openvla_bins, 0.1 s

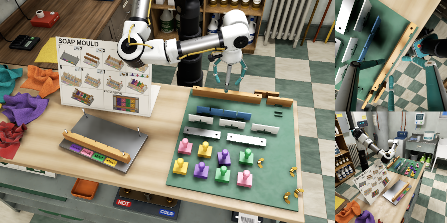R 249 -109 1157, 7 64 76, 24 -75 61, 62, tips 0 -27 199, 37 22 200, -37 22 200. Base. Camera 914, -6 -64 -76

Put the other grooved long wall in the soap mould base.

128 129 130 128 128 128 91 128 128 128 128 128 128 128 128 128 128 128 128
